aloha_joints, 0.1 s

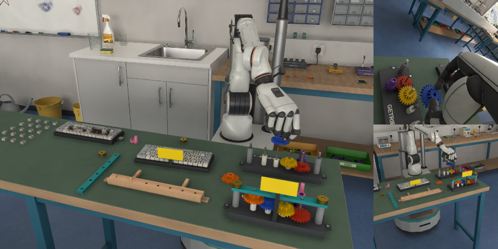R joints -17 -13 115 12 52 -56, 500 226 997, 3 3 -100, 70 71 4, 14, tips 24 41 155, 25 88 157, 9 64 89, -14 61 79, -32 60 72. Torso joints 361. Base. Camera 1560 249 1513, -86 -30 -41, -32 95 0
[-0.296, -0.219, 2.012, 0.207, 0.904, -0.969, 0.10, 0.024, 0.041, 0.155, 0.025, 0.088, 0.157, 0.009, 0.064, 0.089, -0.014, 0.061, 0.079, -0.032, 0.060, 0.072, 0.361, 0.000, 0.000, 0.000]

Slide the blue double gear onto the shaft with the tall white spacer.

[-0.297, -0.227, 2.033, 0.214, 0.892, -0.969, 0.00, 0.024, 0.045, 0.153, 0.026, 0.084, 0.155, 0.009, 0.063, 0.092, -0.014, 0.060, 0.081, -0.030, 0.058, 0.073, 0.361, 0.000, 0.000, 0.000]
